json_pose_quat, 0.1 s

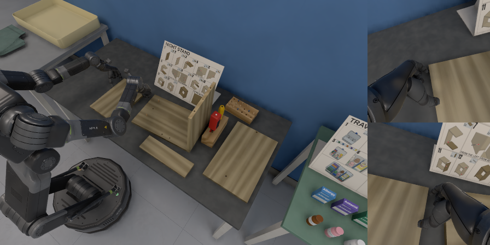R 593 -93 34, -17 37 -91, 93 -26 -28, 54, tips 15 -1 125, 15 94 125, 6 43 74, -10 40 66, -21 39 60. L 605 124 32, -21 -35 -91, -95 -15 28, 54, tips 15 1 124, 15 -94 125, 6 -44 74, -10 -40 66, -22 -39 60. Base. Camera -26 -811 1050, 48 30 -83, 53 -85 0
{"right": {"position": [0.593, -0.093, 0.034], "rotation": [0.204, -0.792, -0.575, -0.040], "gripper": 0.054, "thumb": [0.015, -0.001, 0.125], "index": [0.015, 0.094, 0.125], "middle": [0.006, 0.043, 0.074], "ring": [-0.010, 0.040, 0.066], "little": [-0.021, 0.039, 0.060]}, "left": {"position": [0.605, 0.124, 0.032], "rotation": [0.206, 0.759, -0.616, 0.027], "gripper": 0.054, "thumb": [0.015, 0.001, 0.124], "index": [0.015, -0.094, 0.125], "middle": [0.006, -0.044, 0.074], "ring": [-0.010, -0.040, 0.066], "little": [-0.022, -0.039, 0.060]}, "base": [0.000, 0.000, 0.000]}

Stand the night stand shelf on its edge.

{"right": {"position": [0.594, -0.079, 0.027], "rotation": [0.203, -0.792, -0.575, -0.040], "thumb": [0.015, 0.000, 0.124], "index": [0.015, 0.095, 0.125], "little": [-0.021, 0.039, 0.059]}, "left": {"position": [0.604, 0.111, 0.026], "rotation": [0.205, 0.760, -0.617, 0.028], "thumb": [0.015, 0.000, 0.124], "little": [-0.021, -0.039, 0.060]}}
